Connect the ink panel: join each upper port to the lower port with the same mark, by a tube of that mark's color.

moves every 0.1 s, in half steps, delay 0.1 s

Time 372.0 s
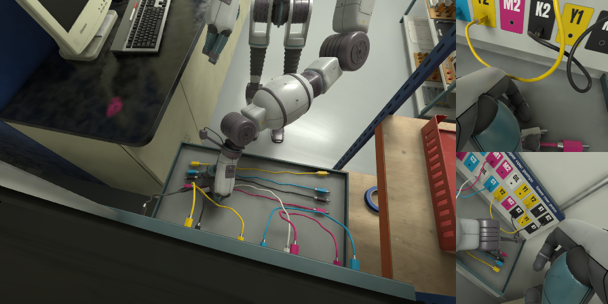C563 R487601376468595501478493403017t524532633i525584635m508555593e398546431 L472684306441581495473486595013t524465633i526418636m509446593e588632406

L504504468
L503502464
L503502464
L502502470i500498500
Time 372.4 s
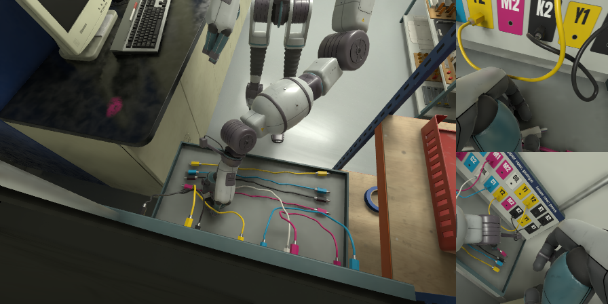C563 R487601376468595500478493403017t524532633i525584635m508555593e398546431 L472685300441581495473486595013t524466633i526419635m509446593e585629403

L501502481
L500502492
L501502496i499498501
hold
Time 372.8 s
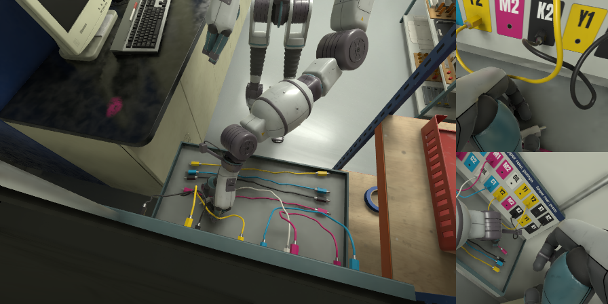C563 R487601376469595501478493403017t524532633i525584635m508555593e398546431 L472685297441581495473486595013t524466633i526419634m509446593e583626402

Li499498502
L500500500t500498500i500500501
L501492502t500495500i500504501
L502484508499498502500t500497499i500502499m500500499
L511478518493494504500t501490496i502510495m500500497
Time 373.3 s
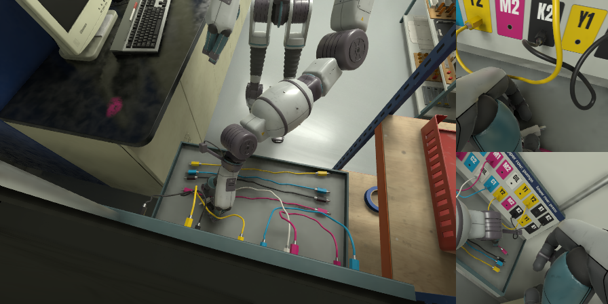C563 R487601376469595501478493403017t524532633i525584635m508555593e398546431 L472685297441581495473486595011t524464633i526419635m509446593e583627402

L521478530488486508500t502482492i503517491m500501496e540536532
L532486539482480511500t500502502i500500502m500500501
L536490540478478512500t499505503i499498504m500500502
R500500500 L530496533480480512500t499509504i498489506m500499503
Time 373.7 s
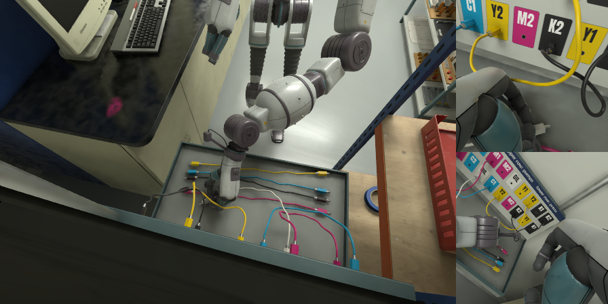C563 R487601376469595501478493403017t524532633i525584635m508555593e398546431 L476680302439577483465493593000t525452629i528432630m509446590e590633408

L520496521486484510500i499492503
L510498512491492507500t500502501i499493502
hold
hold
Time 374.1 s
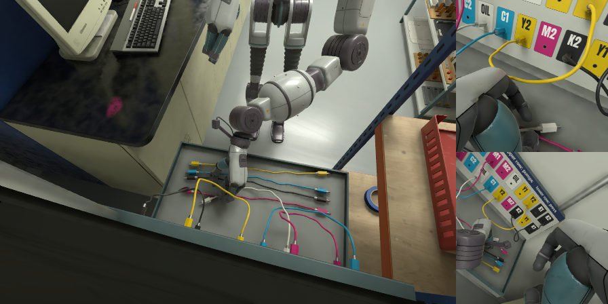C563 R487601376469595500478493403017t524532633i525584635m508555593e398546431 L481679306437571468455500589007t524460633i526420637m509445593e594641418

Li500501500
Li500501499
Li500502499
L499500498502500499500t500502500i500499499
L491500490505500496500t500504500i500497499
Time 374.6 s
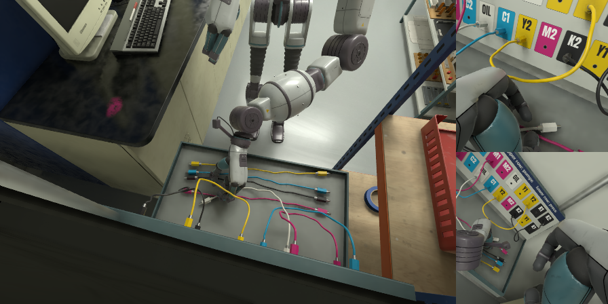C563 R487601376469595501478493403017t524532633i525584635m508555593e398546431 L481679306436570468455500589008t524461633i526421636m509445593e594642418

L480502481513500494500
L466504466520502490500i499498500e449456450
L459506457524502489500e434444441
L463510463522502490500e435448452
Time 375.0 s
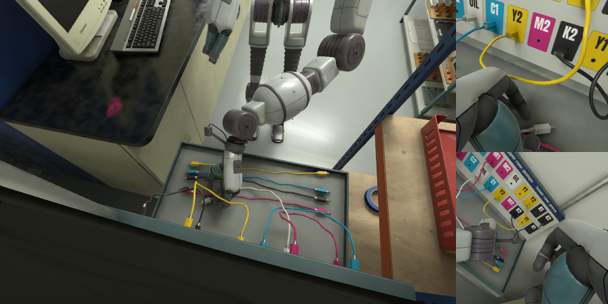C563 R487601376468595500478493403017t524532633i525584635m508555593e398546431 L476680301440576476455493589013t524465633i526417635m509445593e588637413

L475520476516500491500e448464469
L488522480e471474477
L496514478i500501500e486476479
L500508471500500500500e492470471
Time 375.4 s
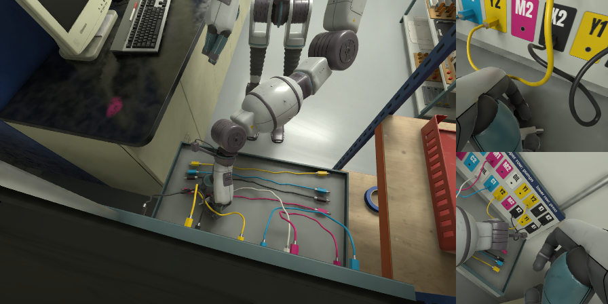C563 R487601376469595501478493403017t524532633i525584635m508555593e398546431 L471684296443580483455486588013t524465633i526417635m509445593e578629405

L500504469e493464467
L500502471e493466469
L500500477e494474479
Le497486488
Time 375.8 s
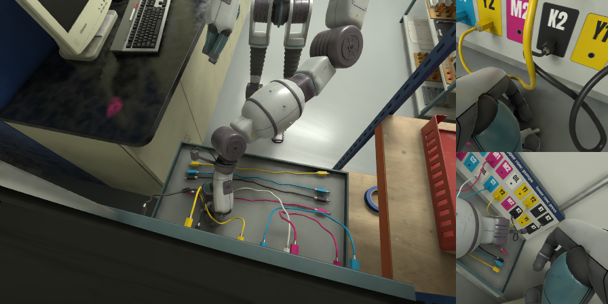C563 R487601376468595500478493403017t524532633i525584635m508555593e398546431 L471685290443580483455486588013t524465633i526419635m509445593e576622399

hold
hold
L499500498
hold
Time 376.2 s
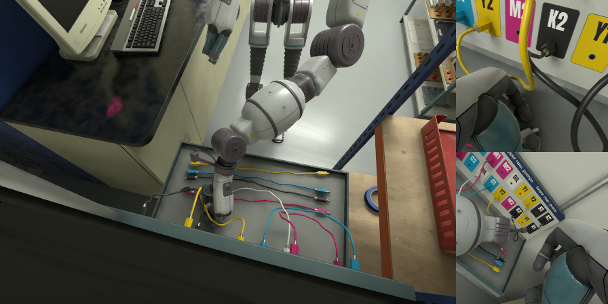C563 R487601376469595501478493403017t524532633i525584635m508555593e398546431 L471685290443580484455486588013t524465633i526419635m509445593e576620398

L500498500t500499500i500502500
L502488506t500496500i500504500
L508476514496498501500t501494498i501506498m500500498
L525474530485492506500t502485494i503513494m500501496
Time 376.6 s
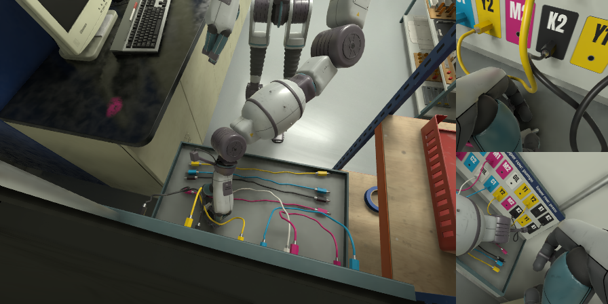C563 R487601376469595501478493403017t524532633i525584635m508555593e398546431 L471683290443580483455486588009t524463633i526422635m509445593e576620398

L542482547475486509500t500501500i500500501m500500501
L545492552474484511500t500502501i500501501m500500501
L536492542478488510500t499506503i498493504m500500502e553548543
L519496524485492506500i498495502e532526524
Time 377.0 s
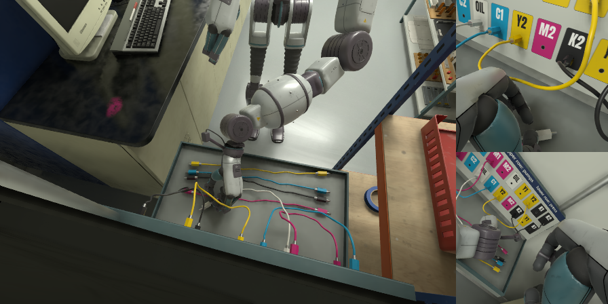C563 R487601376469595501478493403017t524532633i525584635m508555593e398546431 L479679298441573466447497585003t525459632i527426634m509446592e589631405

Li498494502e511510509
Li499497501
hold
hold
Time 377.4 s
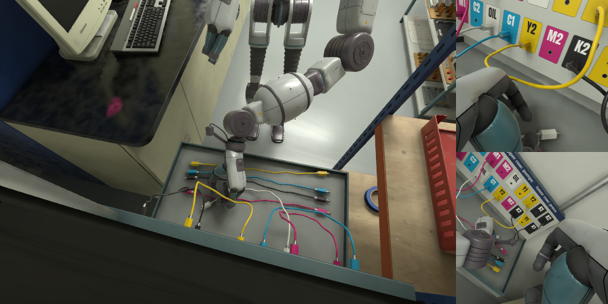C563 R487601376469595500478493403017t524532633i525584635m508555593e398546431 L481679300441570461445500584008t524461633i526420637m509446593e593634408

Li500500499
L499500498t500502500i500499499
L489504491504502499500t499505500i499495499
L476506482510502497500t500506500i499493499
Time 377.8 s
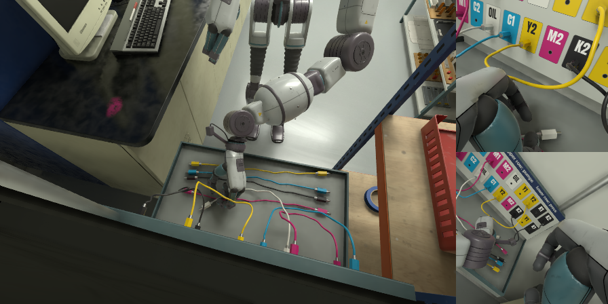C563 R487601376469595501478493403017t524532633i525584635m508555593e398546431 L481679300441571461445500584009t524462633i526420636m509446593e592634408

L463508473513502496500t500505500i499494499
L460512468515500494500
L468520474511500495500
L482524486
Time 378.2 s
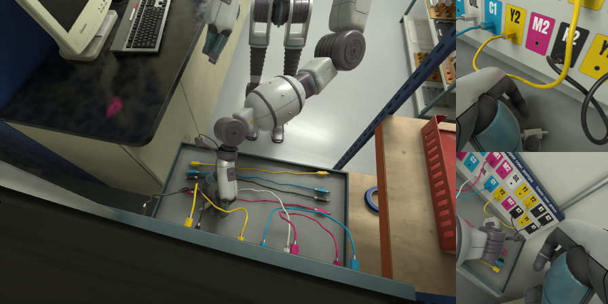C563 R487601376468595501478493403017t524532633i525584635m508555593e398546431 L473681294442575469446494584018t524468633i525413635m509446593e583629404

L495526497502500499500i500501500
L500518500
L502510499i500502500
hold
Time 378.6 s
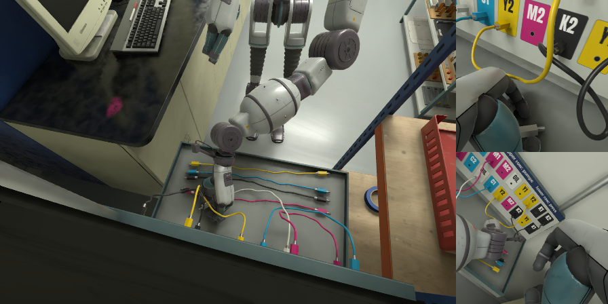C563 R487601376468595500478493403017t524532633i525584635m508555593e398546431 L472685293442576470446493584018t524468633i525414635m509446592e577627404

hold
Li500501501m500500501
Lt500499500
Lt500496500i500504501
Lt500496500i500504501
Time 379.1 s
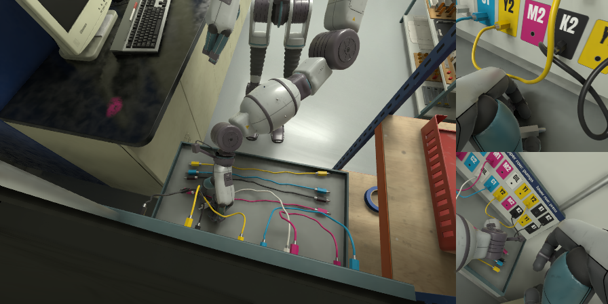C563 R487601376469595501478493403017t524532633i525584635m508555593e398546431 L472685293443576469446493584017t524468633i526415635m509446592e577627404

Li500504500
Lt500498500i501505500
hold
Lt499502500i500504501
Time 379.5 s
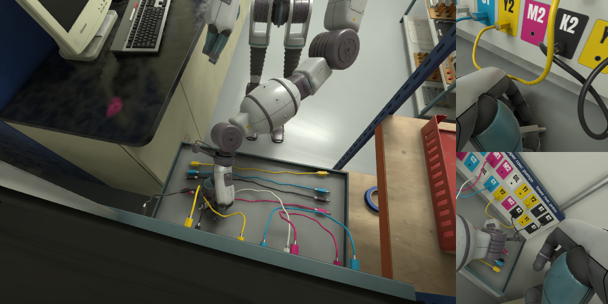C563 R487601376469595501478493403017t524532633i525584635m508555593e398546431 L472685293443576470446493584011t525464633i526420635m509446592e577627404

Lt500503500i500504501
Li500504500
Li500505500
Lt500501500i501505500
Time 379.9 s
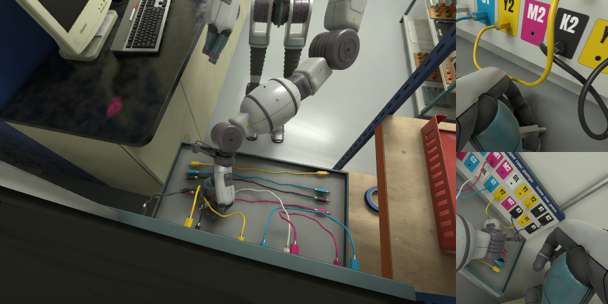C563 R487601376469595501478493403017t524532633i525584635m508555593e398546431 L472685293443576470446493584010t524466633i527426635m509446592e577627404

Li501504500
Li501505500
Li500504500
Lt500498500i500501500
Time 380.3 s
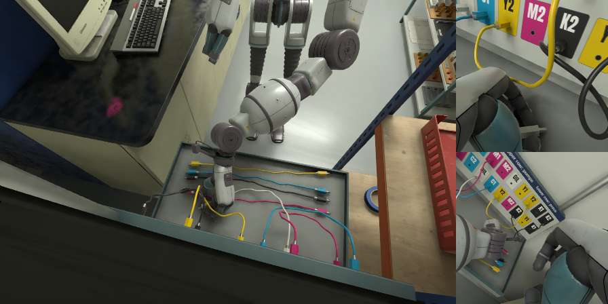C563 R487601376469595501478493403017t524532633i525584635m508555593e398546431 L472686293443576470446493584008t524467633i528431635m509446592e577627404

Lt500494499i500503498m500500498
Lt500491497i501506496m500500496
Lt501491497i502508496
Lt501491497i502509496m500500496
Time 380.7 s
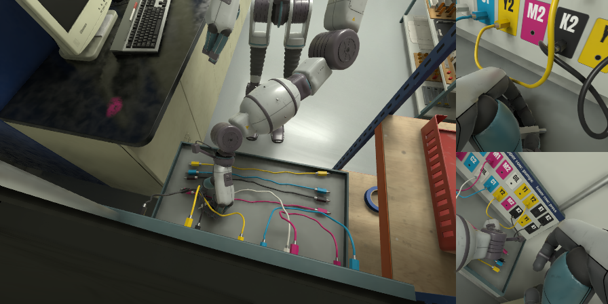C563 R487601376469595501478493403017t524532633i525584635m508555593e398546431 L472686293443576470446493584004t524464633i528433635m509446591e577627404

Lm500500496
Lt500490497i501509496m500500496
Lt500490496i501510495m500500496
hold
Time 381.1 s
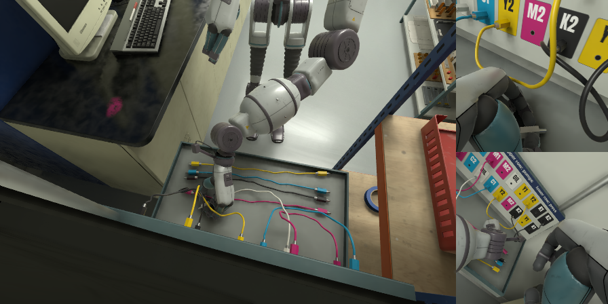C563 R487601376469595500478493403017t524532633i525584635m508555593e398546431 L472686293443576470446493584004t525463634i528433636m509445586e577627404

Lm500500496
L500498500
L498490501m500500497e504494493
L492480492m500499498e496484487
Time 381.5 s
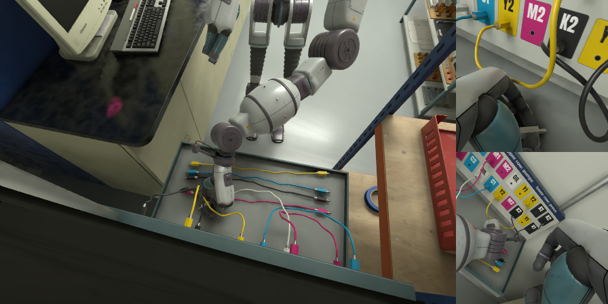C563 R487601376469595501478493403017t524532633i525584635m508555593e398546431 L472685293443576470446493584004t524463634i528433636m509445581e577627404

L485478483e487472477
L478492479e476462471
L478512479e470462473
L486518485i502509495m500500499e476472482
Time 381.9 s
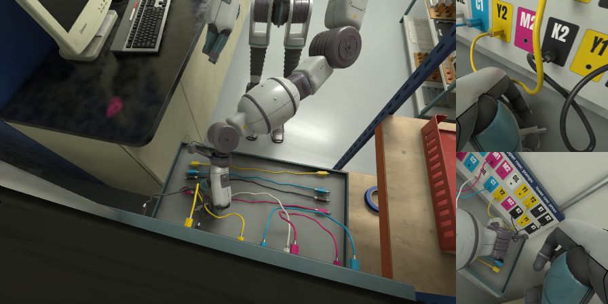C563 R487601376468595500478493403017t524532633i525584635m508555593e398546431 L469682290443576470446493584004t524463634i528434636m509444579e575622400

L496518493t501489496i502510495e489484489
L500512500t501490496i501509495
Lt501491497i501508496
Lt501490496i502509495
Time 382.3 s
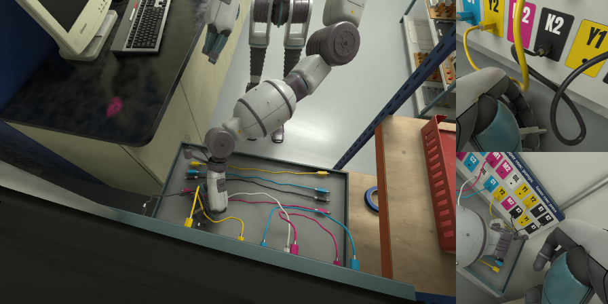C563 R487601376469595500478493403017t524532633i525584635m508555593e398546431 L467685288443576469446493584004t524463634i528434636m509444578e572618397

Lt501489496i502510495
L499502498
Li501511494
hold
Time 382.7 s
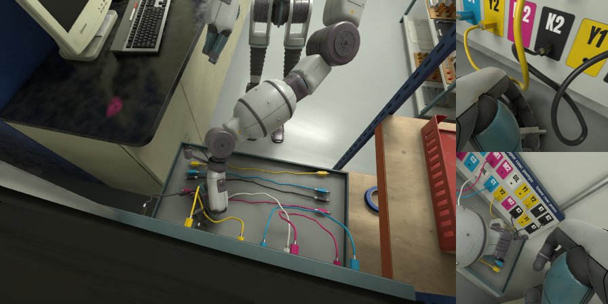C563 R487601376469595501478493403017t524532633i525584635m508555593e398546431 L467685288443576470446493584004t524463634i528434636m509444578e572618397

hold
hold
L500500500
hold
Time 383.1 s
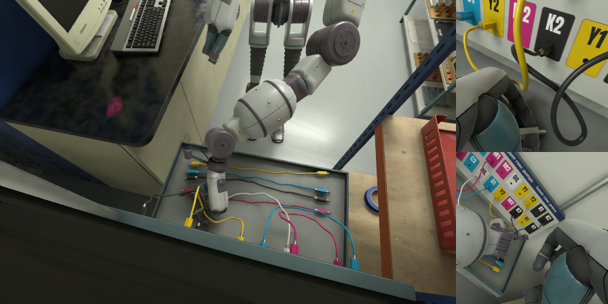C563 R487601376469595500478493403017t524532633i525584635m508555593e398546431 L467685288443576470446493584004t524463634i527434636m509444578e572618397

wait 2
Li502510494m500500501
Lt501492497i501503497m500501505
Lt501495498i500493498m500502509
Lt501498499i499489499m500500508
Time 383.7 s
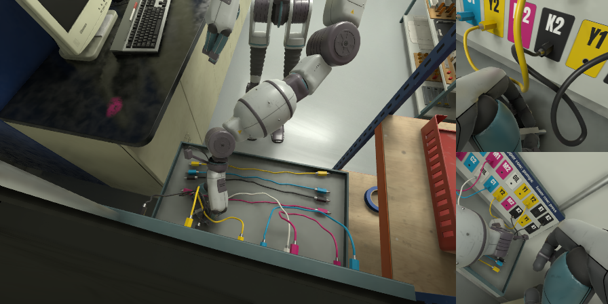C563 R487601376469595500478493403017t524532633i525584635m508555593e398546431 L467685288443576470446493584004t524463634i527434636m509445580e572618397

Li499490500m500500508
Li499493500m500500506
Li500498500
Li500501500
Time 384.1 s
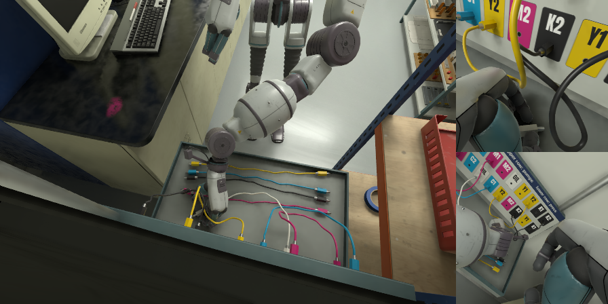C563 R487601376469595501478493403017t524532633i525584635m508555593e398546431 L467685288443576470446493584007t524461633i527422635m509446591e572618397

Lm500499502
hold
L500498500
L501486502e515488486
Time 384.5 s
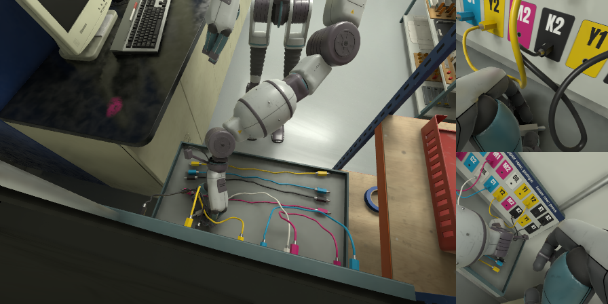C563 R487601376469595500478493403017t524532633i525584635m508555593e398546431 L467685288443576470446493584007t524461633i527423635m509446593e572618397

L510478512498500501500m499500501e538490481
L531474531492498502500m499500500e571514493
L546482547488498503500m500500499e588536511
L549488549487498504500e582538519
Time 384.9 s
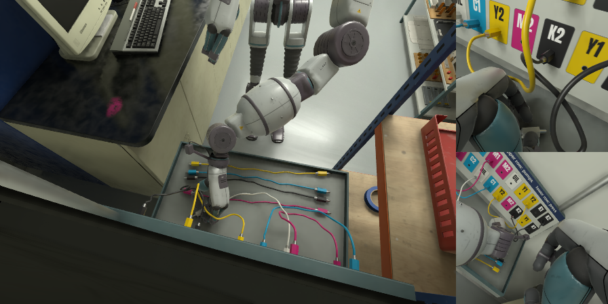C563 R487601376469595501478493403017t524532633i525584635m508555593e398546431 L469681291442575467446495584007t524461633i527423635m508445594e579618395

L535490536489498505500e561526516
L517498518495500504500
hold
hold
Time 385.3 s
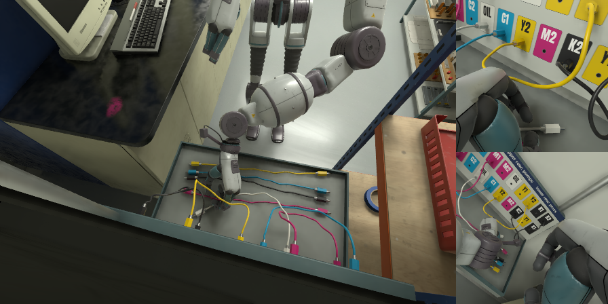C563 R488601376469595500478493403017t524532633i525584635m508555593e398546431 L477678299441571461444499583007t524461633i527423635m509445593e592624398

hold
Li499500500
hold
L501504496
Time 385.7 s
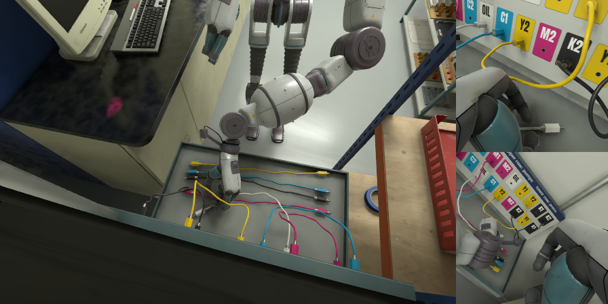C563 R487601376469595501478493403017t524532633i525584635m508555593e398546431 L477679298441571461445499583007t524461633i526423635m509445593e592624398

L498512486500506500500
L497522476500510500500
L497530474500510500500
L498532478500508500500
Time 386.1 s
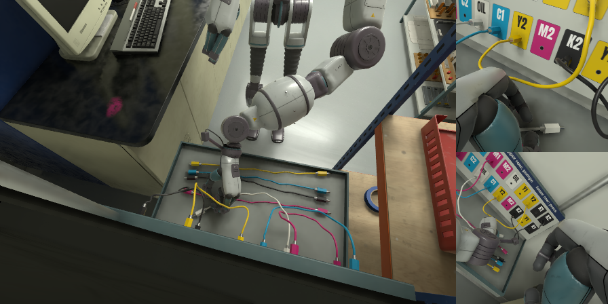C563 R487601376469595501478493403017t524532633i525584635m508555593e398546431 L477681296440571463448500585007t524461633i526423635m509445593e591623397

L499526488
L499516496
hold
Lt498500500
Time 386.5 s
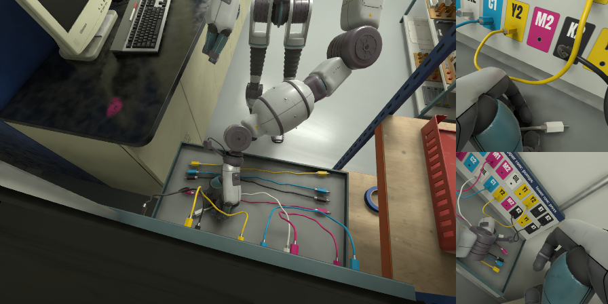C563 R487601376469595500478493403017t524532633i525584635m508555593e398546431 L476685293438571466451499587007t525461633i526423635m509445592e589623397

hold
Lm500501501
Lt498498501i500503501
Lt499496500i501505500m500500501
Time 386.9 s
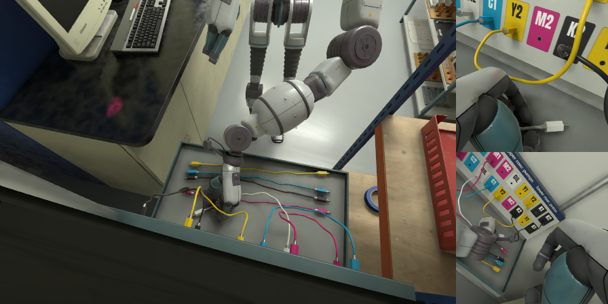C563 R487601377469595501478493403017t524532633i525584635m508555593e398546431 L476685293438571466451499587006t525461633i526423635m509445592e589623397

Lt499496500i501505500
Lt499496500i501505500
Lt498502500i500505500
Li500505500
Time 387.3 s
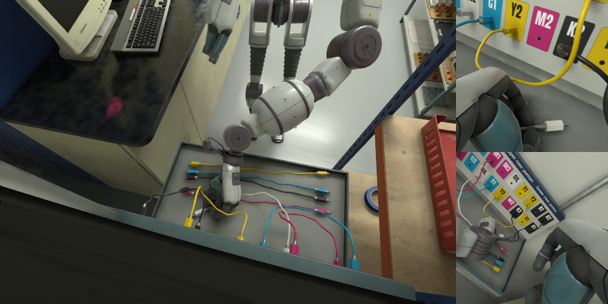C563 R487601377469595501478493403017t524532633i525584635m508555593e398546431 L476685293438571466451499587001t526458633i527429635m509445593e589623397

Li500505500
Li501505500
Li501505499m500500501
Lt499496500i501503498
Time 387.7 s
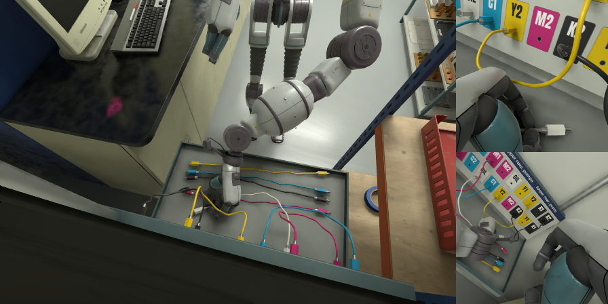C563 R487601377469595501478493403017t524532633i525584635m508555593e398546431 L476686293439571466451500587000t526459632i528435636m509446592e589623397

Lt500485495i502511493m500500498
Lt501476489i504519487m500500496
L502510499t502473485i505522483
Lt502473485i505523482m500500496
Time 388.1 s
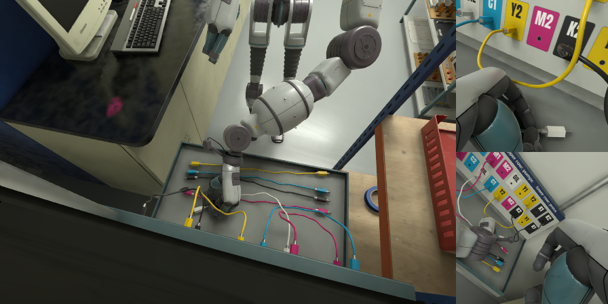C563 R487601377469595500478493403017t524532633i525584635m508555593e398546431 L476686293439571466451500587000t527456633i529438634m509446590e589623397

Lm500500496
L502506499t502473484m500500496
L502494499m500500496e507494494
L501482498i506524481m500500496
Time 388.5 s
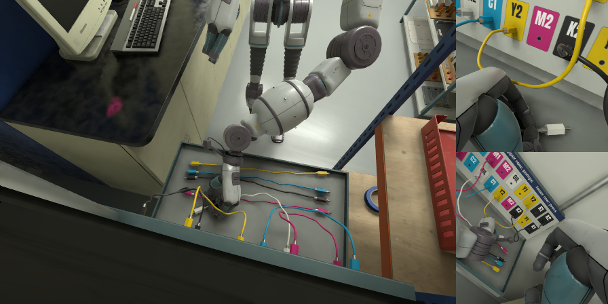C563 R487601377469595500478493403017t524532633i525584635m508555593e398546431 L476685293438571466451499587000t526455633i528438635m509445585e589623397

L501470498t502473483m500500496
L501468502t502475485i505522482m500500496
Lt501479488i504519486m500500497
L501496502t501483491i504516489m500499497
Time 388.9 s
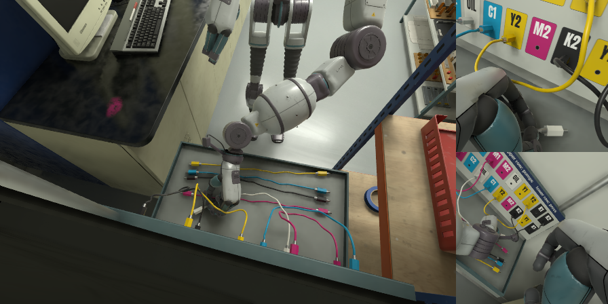C563 R487601376469595500478493403017t524532633i525584635m508555593e398546431 L476680293438571465451500587000t526454634i528437636m509445580e591621396

Lt500486493i503513491
Lm500499499
hold
Lm500500501
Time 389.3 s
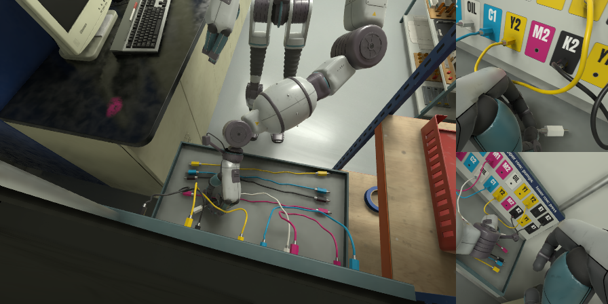C563 R487601376469595500478493403017t524532633i525584635m508555593e398546431 L476680293438571465451500587000t526454634i528437636m509444577e591621396

hold
hold
L500504500
hold
hold
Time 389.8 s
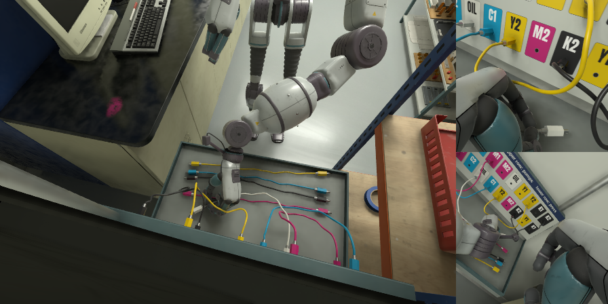C563 R487601376469595500478493403017t524532633i525584635m508555593e398546431 L476680293438571465451500587000t526454634i528437636m509444578e591621396

L510500512501498502500
L520498528503496503500
L537498552506492507500e555524518
L546492570507488511500t501483491i504515489e570530526
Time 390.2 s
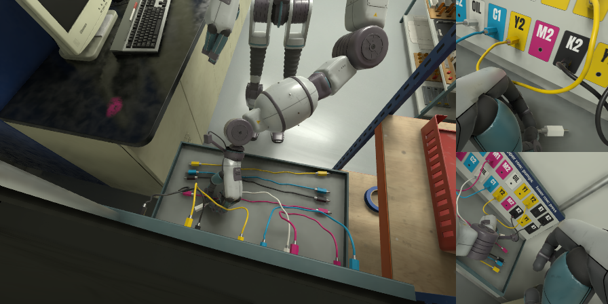C563 R487601376469595501478493403017t524532633i525584635m508555593e398546431 L478680295438571465449498586000t526454634i528437636m509444578e594623397

L556496584510486512500t501481489i504518487e577536539
L560494589510484514500t502478487i505520485e577538545
L561488585510484514500t502476485i505522483e575534546
L557482578510484514500t503474483i506524480e567530542
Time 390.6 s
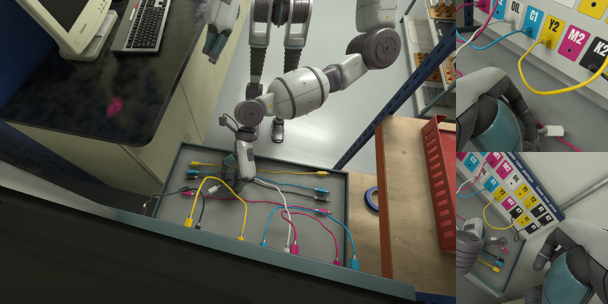C563 R487601376469595500478493403017t524532633i525584635m508555593e398546431 L489678312436567463442489580000t526454634i528437636m509444578e610630404

L549460557510484514500t503473482e554516529
L541436536510484514500e540504516
L533412514510484514500e525492501
L530404502512482513500e514488490
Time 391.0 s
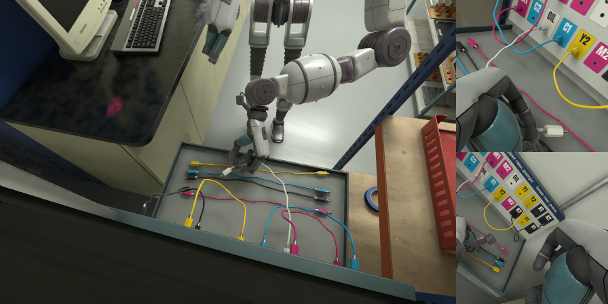C563 R487601376469595500478493403017t524532633i525584635m508555593e398546431 L499669324434563459434478572000t526454634i528437636m509444578e621634411

L526396495512482513500e506486484
L525392493512484513500e501484481
L525392491510484514500e497484480
L526396489510482514500e490482478
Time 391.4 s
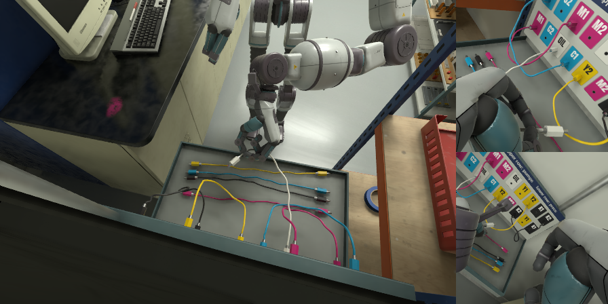C563 R487601376469595501478493403017t524532633i525584635m508555593e398546431 L505648324433560456429466561000t526454634i528437636m509444578e624631408

L520416476512480513500e479484477
L511436458513480515500e468486476
L500468432513478517500e454490477
L493494408514476519500e444490478
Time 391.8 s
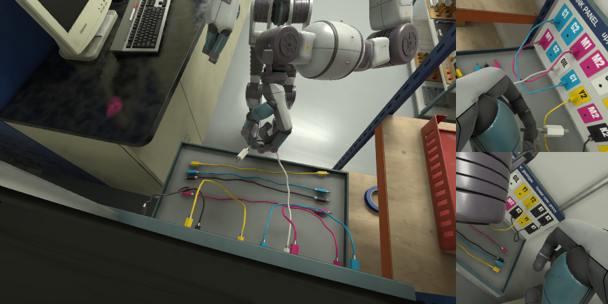C563 R487601376469595500478493403017t524532633i525584635m508555593e398546431 L510631319433557452426454548000t526454634i528437636m509444578e620628404

L488508397516474520500e436486478
L488516395514474521500e433484477
L487516402513476517500e435480476
L488518412510480514500e442478477
